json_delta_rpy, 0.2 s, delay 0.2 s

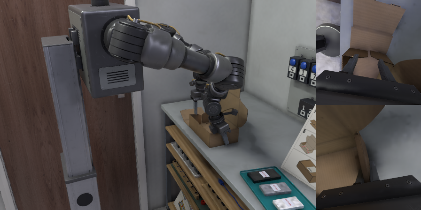R 552 -59 19, 37 -3 -93, -8 -100 0, 10. L 557 171 81, 2 0 -100, 100 -9 2, 58. Base. Camera -162 -1043 707, 33 86 -39, 93 -37 -4

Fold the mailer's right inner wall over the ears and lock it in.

{"right": {"position": {"x": 0.2, "y": -7.1, "z": 15.9}, "rotation": {"roll": 0.6, "pitch": -0.3, "yaw": -0.4}, "grip": 0.07}, "left": {"position": {"x": 6.5, "y": 2.3, "z": 27.6}, "rotation": {"roll": 0.8, "pitch": -2.8, "yaw": -10.8}, "grip": 0.48}, "base": {"forward": -0.1, "left": 0.0, "turn_left": 0.0}}
